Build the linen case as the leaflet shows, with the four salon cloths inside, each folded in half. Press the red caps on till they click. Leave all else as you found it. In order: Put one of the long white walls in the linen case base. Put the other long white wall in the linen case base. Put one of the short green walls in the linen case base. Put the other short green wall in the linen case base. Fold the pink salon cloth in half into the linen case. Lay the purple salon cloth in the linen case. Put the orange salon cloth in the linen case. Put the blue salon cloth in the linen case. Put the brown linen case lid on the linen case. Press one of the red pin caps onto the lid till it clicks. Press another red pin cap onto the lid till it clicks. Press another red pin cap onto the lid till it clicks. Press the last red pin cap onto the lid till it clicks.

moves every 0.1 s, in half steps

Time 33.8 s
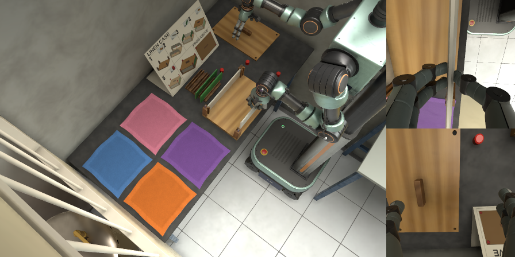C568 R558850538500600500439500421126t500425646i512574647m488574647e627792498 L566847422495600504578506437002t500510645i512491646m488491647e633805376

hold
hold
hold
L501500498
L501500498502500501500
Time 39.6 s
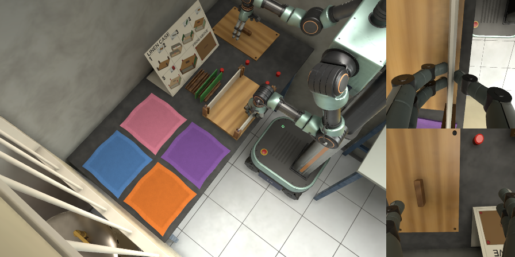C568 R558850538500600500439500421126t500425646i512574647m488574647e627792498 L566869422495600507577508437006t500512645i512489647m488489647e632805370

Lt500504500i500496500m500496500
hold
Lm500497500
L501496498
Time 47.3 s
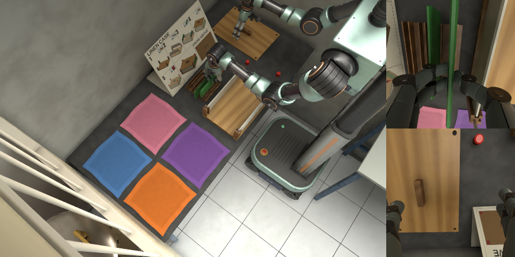C568 R558850538500600500439500421126t500425646i512574647m488574647e627792498 L515855464495600504579507439002t500510645i512491646m488491646e581804412

L502452496498498499500
L506452485498488499500
L509454473500478500500
L514462464500470500500
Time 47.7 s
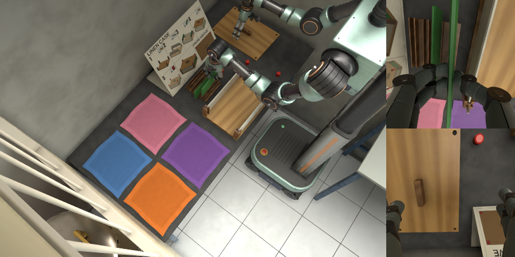C568 R558850538500600500439500421126t500425646i512574647m488574647e627792498 L516846461495600503583506445002t500510645i512491646m488491646e581804411

L513468462500466500500
L511482461500464500500
L508492463500464500500
L507498465500466500500
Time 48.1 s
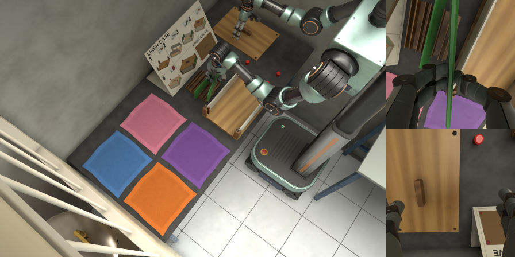C568 R558850538500600500439500421126t500425646i512574647m488574647e627792498 L518842454494600502594507467002t500510645i512491646m488491646e583806406

L507498465498466499500
L509498464498466499500
L509498464500464500500
L509498464500464500500
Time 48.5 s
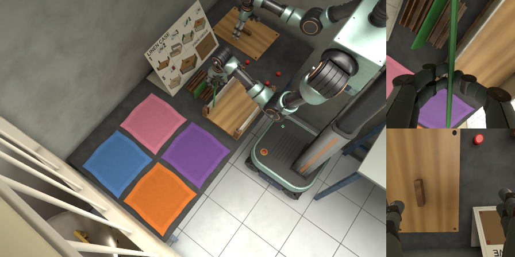C568 R558850538500600500439500421126t500425646i512574647m488574647e627792498 L519842447494600500599506492002t500510645i512491646m488491646e583808400

L509498464500466500500
L509498464500466500500
L509498466500464500500
L509498466500464500500
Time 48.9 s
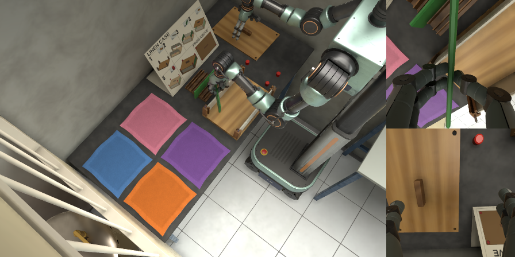C568 R558850538500600500439500421126t500425646i512574647m488574647e627792498 L521842439494600499598506517002t500510645i512491646m488491646e584808393

L509498466500466500500
L509498464500466500500
L508498463500464500500
L509498464500464500500
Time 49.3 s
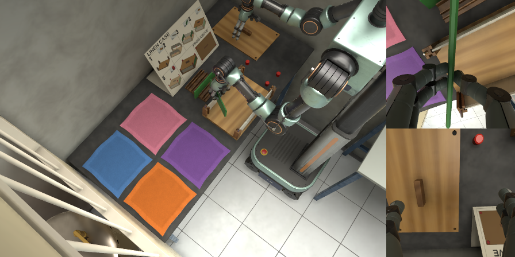C568 R558850538500600500439500421126t500425646i512574647m488574647e627792498 L522842432494600497591506541002t500510645i512491646m488491646e583809385

L509498464500464500500
L509498464500466500500
L509496466500466500500
L509496466500466500500
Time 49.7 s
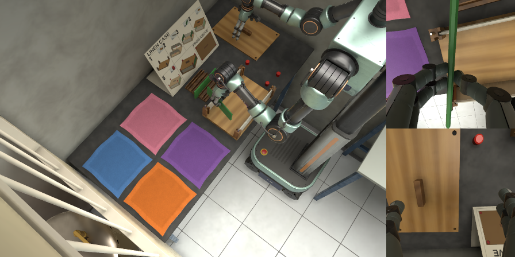C568 R558850538500600500439500421126t500425646i512574647m488574647e627792498 L524842425495600496578506562002t500510645i512491646m488491646e583807376

L509498464498466499500
L510500463500470500500
L515500463500478500500
L517502464
